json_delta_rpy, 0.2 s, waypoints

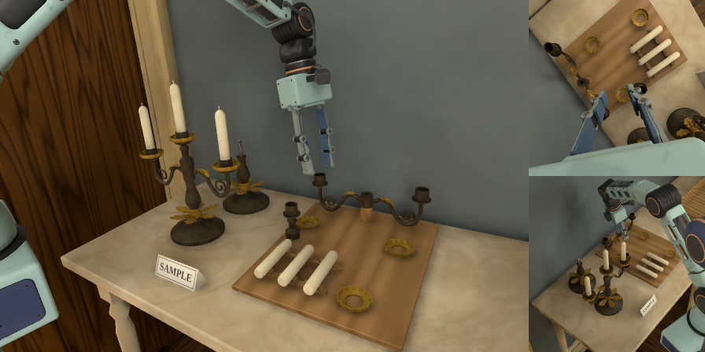R 622 -73 176, -2 -22 -98, -99 11 0, 46. Camera 74 -523 428, 61 70 -37, 73 -68 -8

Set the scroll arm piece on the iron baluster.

{"arm": {"position": {"x": 44.4, "y": -26.7, "z": -13.1}, "rotation": {"roll": -1.5, "pitch": -0.1, "yaw": 7.0}}}
